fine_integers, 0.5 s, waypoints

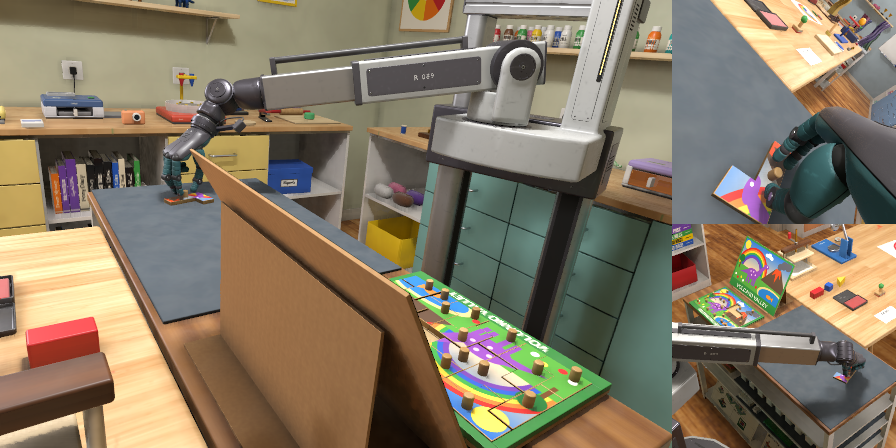R 574 -498 36, 0 1 -100, 100 -5 0, 24, tips 15 28 122, 24 67 123, 7 67 123, -9 32 78, -18 32 70. Base. Camera 1194 398 360, -76 -56 -34, -62 78 9
57431,-49812,3615,-22701,-21629,-162,2403,1489,2808,12209,2372,6685,12259,657,6738,12278,-895,3178,7850,-1785,3190,6977,0,0,0

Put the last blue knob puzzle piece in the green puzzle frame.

57440,-49805,3148,-22697,-21636,-151,1612,1489,3308,12209,2372,6385,12259,657,6238,12278,-901,3157,7787,-1741,3199,6963,19,-6,0
